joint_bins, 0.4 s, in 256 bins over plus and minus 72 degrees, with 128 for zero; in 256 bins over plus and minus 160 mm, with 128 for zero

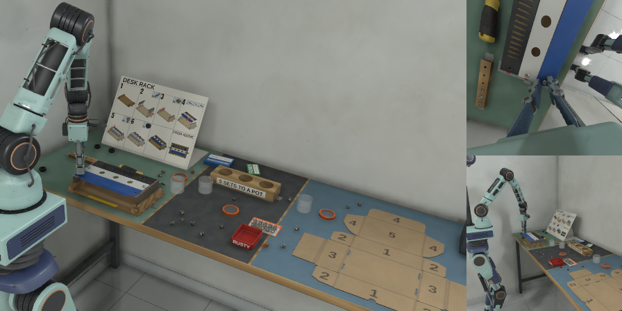R joints 10 35 33 119 -33 35 -80, 429 126 91, 0 0 -100, -81 -59 0, 17. Torso joints 427. Base. Camera -780 -921 962, 83 33 -45, 41 -91 9

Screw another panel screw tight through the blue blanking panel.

143 135 147 128 110 135 60 32 128 128 128 128
